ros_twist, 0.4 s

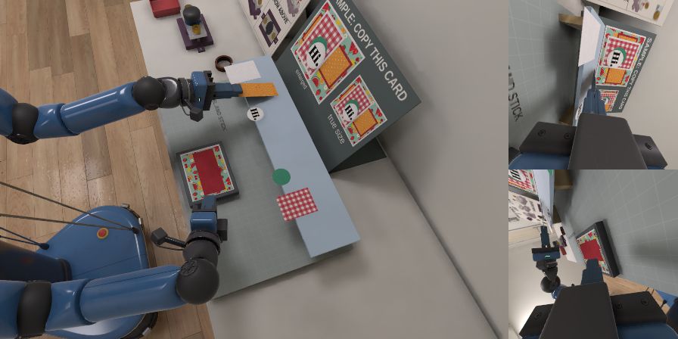R 563 -119 945, 26 81 -53, -16 -50 -85, 0. L 714 146 982, 96 -2 -27, 27 0 96, 0. Base. Camera 561 -385 1630, 17 41 -90, 95 -32 3

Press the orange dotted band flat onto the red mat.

right_twist: {linear: {x: 0.000, y: 0.000, z: 0.000}, angular: {x: 0.00, y: 0.00, z: 0.00}}
right_gripper: {position: 0.000}
left_twist: {linear: {x: -0.053, y: -0.044, z: 0.051}, angular: {x: -0.02, y: 0.01, z: -0.62}}
left_gripper: {position: 0.000}
cmd_vel: {linear: {x: 0.000, y: 0.000}, angular: {z: 0.000}}
